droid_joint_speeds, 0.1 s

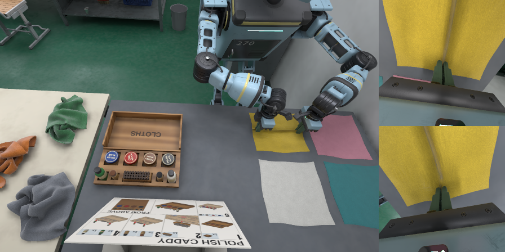R joints 113 15 -93 81 84 -84 -18, 551 -40 14, 1 0 -100, 100 -10 1, 2. L joints 109 30 -85 86 80 -88 -39, 567 158 14, 1 0 -100, -100 9 -1, 2. Torso joints 363. Base. Camera 1013 -434 770, -54 7 -84, 6 100 4

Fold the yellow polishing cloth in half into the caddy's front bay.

[0.04, 0.00, 0.03, 0.06, 0.03, -0.05, 0.05, 1.00, 0.04, 0.02, 0.03, 0.04, 0.03, -0.05, 0.02, 1.00, 0.000, 0.000, 0.000, 0.00]
